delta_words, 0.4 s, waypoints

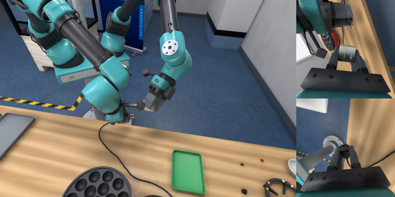R -73 486 389, 29 92 27, 12 24 -96, 22. L 34 410 389, -49 70 -52, 62 70 35, 35. Camera 565, 4 69 72, 100 -5 0

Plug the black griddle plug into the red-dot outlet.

R right 20 up 34 away 31 tipaway 16 cw 20 tipright 10 close 8 L right 0 close 9
